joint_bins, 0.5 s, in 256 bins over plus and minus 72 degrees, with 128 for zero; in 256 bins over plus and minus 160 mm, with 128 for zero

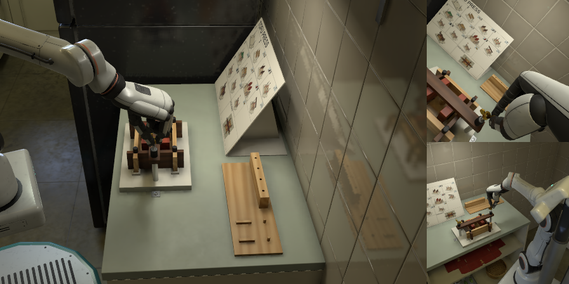R joints 35 -17 119 11 49 -52, 492 -206 179, 6 -2 -100, 98 -17 6, 0, tips 21 56 176, 23 75 178, 9 64 89, -14 61 79, -31 59 72. Torso joints 404. Base. Camera 204 -1141 950, 34 70 -62, 91 -41 3

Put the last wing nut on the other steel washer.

128 128 130 129 126 127 0 128 128 128 128 128 128 128 128 128 128 128 128 128 128 128 128 128 128 128
